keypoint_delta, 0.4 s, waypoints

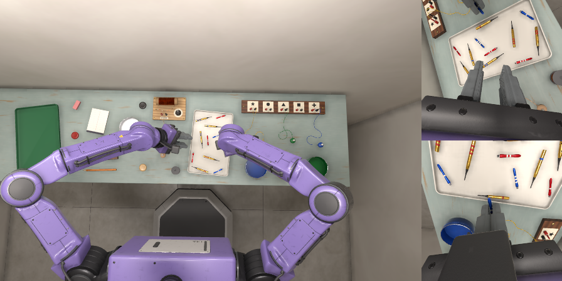R 72 1068 117, 0 100 1, -25 -1 97, 5. L -84 1029 128, 61 79 3, -49 41 -77, 28. Base. Camera 1169, 1 99 13, 100 -1 0

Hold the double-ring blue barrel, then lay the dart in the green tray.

R541421503499500503502500494 L522501498455523544490513479 B500500500
